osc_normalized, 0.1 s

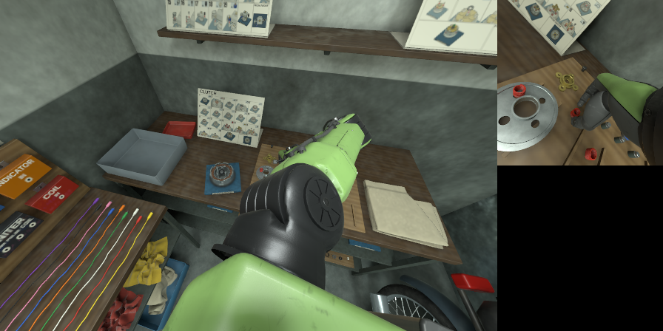R 149 -671 38, 0 0 -100, 44 -90 0, 14, tips 15 27 125, 16 67 126, 6 43 74, -10 40 66. Base. Head -66 52. Camera 81 -69 777, 25 -56 -79, -91 -41 0

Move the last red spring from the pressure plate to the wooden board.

[0.002, -0.001, 0.020, -0.002, 0.008, -0.014, 0.71, 0.000, 0.000, 0.000, 0.000, 0.000, 0.000, 0.000, 0.000, 0.000, 0.000, 0.000, 0.000, 0.000, 0.000, 0.000, 0.000, 0.000]
